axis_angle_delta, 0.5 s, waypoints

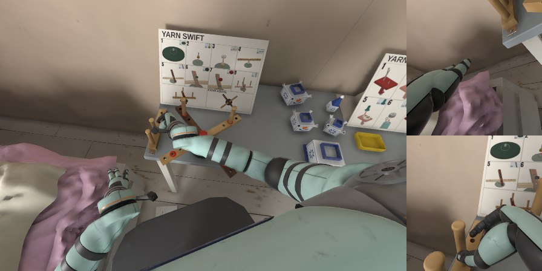R 520 3 80, 34 63 -70, 88 -48 0, 16, tips 13 20 105, 13 59 105, 6 36 62. L 313 164 52, -4 13 -99, -96 -27 1, 25, tips 47 -87 63, 23 -121 81, 4 -129 85. Base. Camera 111 -16 670, 45 -20 -87, -33 -94 4

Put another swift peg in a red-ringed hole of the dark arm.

right position: 0.6 1.0 -1.2; thumb: 0.0 0.0 0.0; index: 0.0 -0.1 0.0; middle: 0.0 0.0 0.0
left position: 0.0 0.0 0.0; gripper: 2.4; thumb: 0.0 0.0 0.0; middle: 0.0 0.0 0.0
